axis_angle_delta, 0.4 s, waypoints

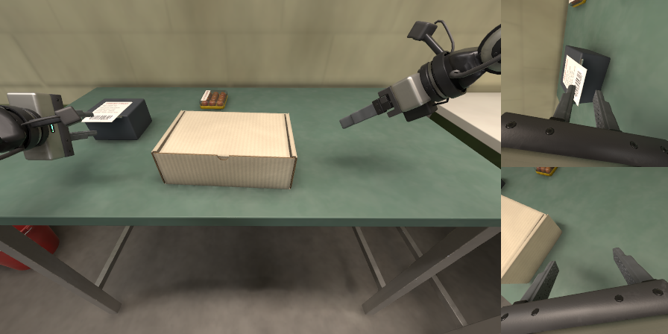R 514 -233 112, 53 44 -73, 60 -80 -4, 88. L 524 364 88, 90 -1 -44, -44 1 -90, 30. Base. Head 0 41. Camera 124 0 310, 75 0 -66, 0 -100 0

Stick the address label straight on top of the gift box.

right position: 0.0 0.0 0.0; rotation: 0.29 -0.56 0.78 0.9
left position: 0.3 0.6 -0.3; rotation: -0.03 -0.90 0.43 0.7
base: 0.0 0.0 0.0
